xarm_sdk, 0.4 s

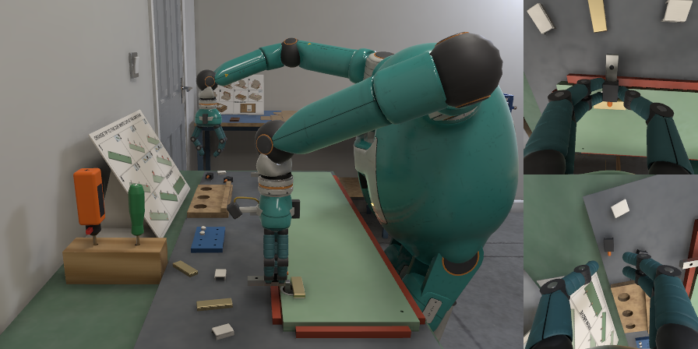R 570 -361 116, 0 0 -100, -98 18 0, 34, tips 0 -26 145, 12 25 147, -12 25 147. L 382 403 74, 0 3 -100, -1 -100 -3, 15, tips 0 16 145, 12 -16 146, -12 -16 146. Base. Camera 421 1135 461, -2 -96 -27, -100 2 1
right.set_servo_cartesian([569.8, -361.2, 116.3, 179.7, 0.1, -100.3])
right.set_gripper_position(228)
right.move_thumb(0.0, -26.2, 145.5)
right.move_index(11.5, 24.6, 146.6)
right.move_middle(-11.5, 24.7, 146.7)
left.set_servo_cartesian([382.2, 403.2, 73.6, -178.3, 0.2, -0.4])
left.set_gripper_position(102)
left.move_thumb(0.0, 16.0, 144.7)
left.move_index(11.5, -16.4, 146.4)
left.move_middle(-11.5, -16.1, 146.4)
base.move(0.0, 0.0, 0.0)

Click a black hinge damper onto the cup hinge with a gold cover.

right.set_servo_cartesian([569.8, -361.3, 116.1, 179.7, 0.1, -100.3])
right.set_gripper_position(230)
right.move_thumb(0.0, -26.3, 145.1)
right.move_index(11.5, 25.1, 146.5)
right.move_middle(-11.5, 25.2, 146.5)
left.set_servo_cartesian([381.6, 403.0, 59.2, -178.3, 0.2, -0.4])
left.set_gripper_position(4)
left.move_thumb(0.0, -11.3, 130.1)
left.move_index(11.5, 6.6, 136.4)
left.move_middle(-11.5, 6.8, 136.5)
base.move(0.0, 0.1, 0.0)
